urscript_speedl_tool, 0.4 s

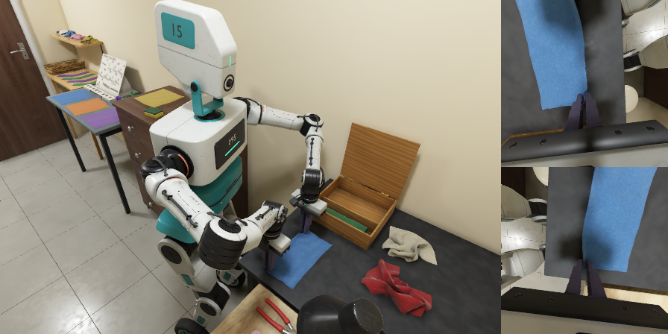R 62 860 621, -1 100 0, 74 0 -68, 12. L 214 860 785, 0 100 0, -74 0 67, 8. Base. Camera 883, 0 58 82, 100 0 0

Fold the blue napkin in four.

speedl(in_tool([0.000, 0.000, 0.000, 0.00, 0.00, 0.00]), a=5) # right
rq_move(245) # right
speedl(in_tool([0.000, 0.000, 0.000, 0.00, 0.00, 0.00]), a=5) # left
rq_move(238) # left
set_base([0.000, 0.000, 0.000])
